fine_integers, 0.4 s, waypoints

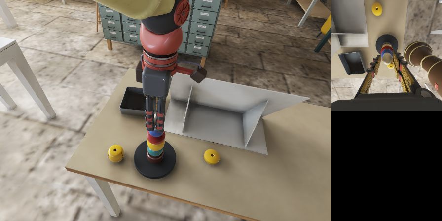R 562 -460 226, 0 0 -100, -99 17 0, 38. Camera 255 -461 604, 67 -4 -74, 1 -100 6
56173,-45957,22587,20232,-24026,-21,3753

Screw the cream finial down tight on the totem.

56162,-45887,22565,27405,-15308,71,1958
